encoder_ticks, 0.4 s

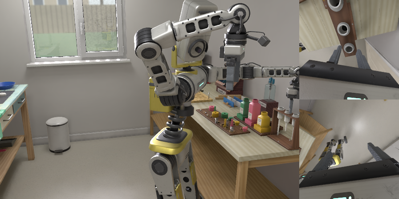R joints 9 137 17 96 141 -105 17, 302 -354 1331, 0 0 -100, 0 -100 0, 110. L joints 87 44 -79 70 -95 98 -55, 543 308 1054, 0 0 -100, 99 15 0, 46. Torso joints 476. Base. Camera 423 -1260 1534, -40 87 -28, 91 41 -1
2145,3601,2240,3144,3652,853,2244,110,3042,2547,1153,2849,966,3166,1418,46,476,0,0,2048

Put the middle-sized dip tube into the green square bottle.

2145,3601,2240,3144,3652,853,2244,110,3025,2549,1149,2851,960,3148,1418,46,476,0,0,2048
